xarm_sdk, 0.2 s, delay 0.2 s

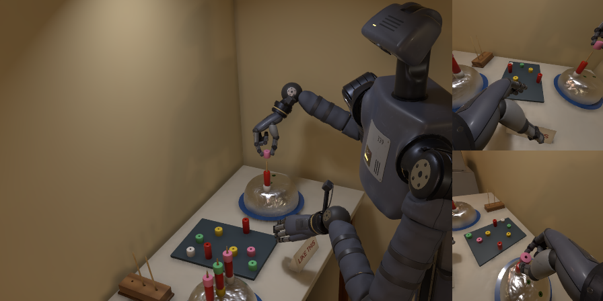R 310 -486 1040, 3 41 -91, 100 -7 0, 10, tips 15 28 124, 15 62 125, 7 44 69, -10 41 61, -22 40 55. L 271 -197 926, -15 -65 -75, -98 22 0, 96, tips 15 12 123, 21 -106 124, 4 -106 125, -13 -107 122, -28 -104 102. Camera 559 1065 1907, -6 -88 -48, -99 11 -7
right.set_servo_cartesian([310.2, -486.2, 1040.3, -179.9, -24.1, 85.9])
right.set_gripper_position(89)
right.move_thumb(15.4, 28.0, 124.1)
right.move_index(15.3, 62.4, 125.0)
right.move_middle(6.8, 43.6, 69.2)
right.move_ring(-10.3, 40.6, 60.8)
right.move_little(-21.6, 40.4, 55.0)
left.set_servo_cartesian([270.9, -197.5, 925.9, 179.9, -41.7, -102.4])
left.set_gripper_position(850)
left.move_thumb(15.1, 12.0, 123.1)
left.move_index(21.1, -105.7, 124.2)
left.move_middle(4.0, -106.2, 125.3)
left.move_ring(-12.5, -106.9, 121.5)
left.move_little(-28.1, -104.4, 102.2)

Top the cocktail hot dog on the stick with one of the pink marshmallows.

right.set_servo_cartesian([312.1, -480.6, 1034.5, -179.9, -24.1, 85.9])
right.set_gripper_position(0)
right.move_thumb(15.6, 31.6, 123.4)
right.move_index(16.4, 58.7, 124.5)
right.move_middle(6.7, 43.5, 69.1)
right.move_ring(-10.4, 40.7, 60.7)
right.move_little(-21.1, 40.4, 54.9)
left.set_servo_cartesian([271.0, -197.5, 925.9, 179.9, -41.7, -102.4])
